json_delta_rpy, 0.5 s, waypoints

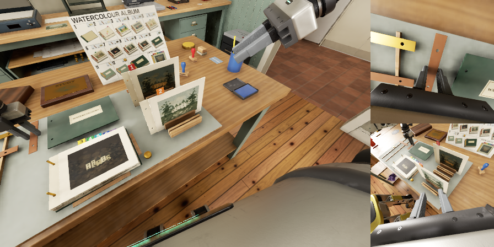R 374 -260 289, 33 62 -71, 88 -47 1, 30. L 560 417 24, 0 0 -100, 22 -97 0, 23. Base. Head -20 52. Camera 110 -26 434, 58 -21 -79, -34 -94 0

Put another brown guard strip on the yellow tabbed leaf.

{"right": {"position": {"x": 0.2, "y": 0.2, "z": -0.1}}, "left": {"position": {"x": -11.5, "y": -5.7, "z": 38.7}, "rotation": {"roll": -0.1, "pitch": 0.0, "yaw": 0.0}, "grip": 0.00}}
